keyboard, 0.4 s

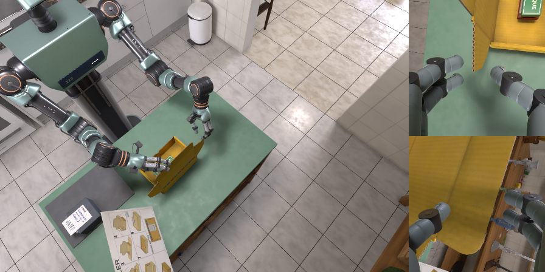R -181 967 291, 82 56 -6, 56 -83 -4, 60, tips 0 -39 146, 12 38 146, -12 38 146. L -30 1007 465, -4 91 -42, -76 25 60, 30, tips 0 24 146, 12 -23 146, -12 -23 146. Base. Camera 1251, -1 91 41, 100 1 0

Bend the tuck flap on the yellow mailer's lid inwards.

R> a2 f23 s2 l7 L> a1 x1
